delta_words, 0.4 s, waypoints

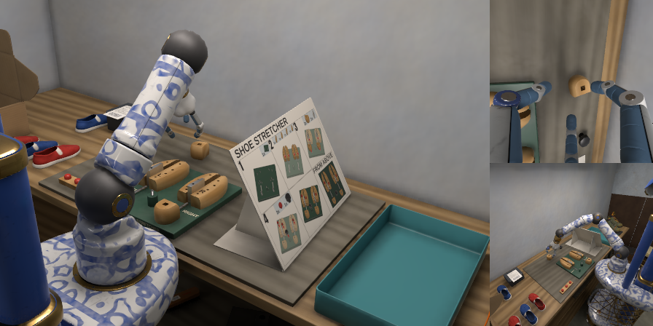R -168 627 1472, 6 92 39, 87 -24 44, 69, tips 0 -43 146, 37 21 147, -37 21 146. Base. Camera 754, 1 45 89, 100 -3 0

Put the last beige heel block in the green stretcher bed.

R right 34 down 41 away 46 tipnear 11 ccw 9 tipright 4 open 1t500500500i500500500m500500500 B500500500
